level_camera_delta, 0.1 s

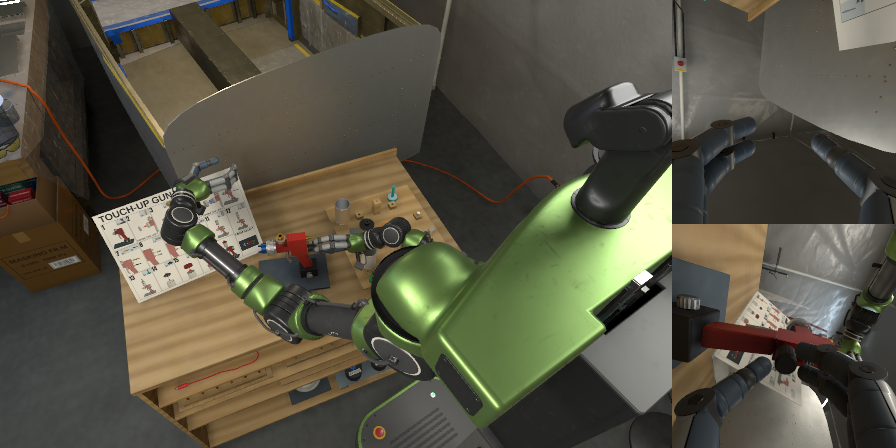R -64 1044 720, -99 0 -14, 5 -94 -34, 22, tips 0 -20 145, 12 19 147, -12 19 147. L -315 818 835, 55 11 83, -84 4 55, 51, tips 0 34 145, 12 -33 146, -12 -34 146. Base. Camera 2066, -1 79 61, 100 1 0

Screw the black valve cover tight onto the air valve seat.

R499500500499500499491t500504501i500495500m500495500 L500500500500500500499t500500500i500500500m500500500 B500500500
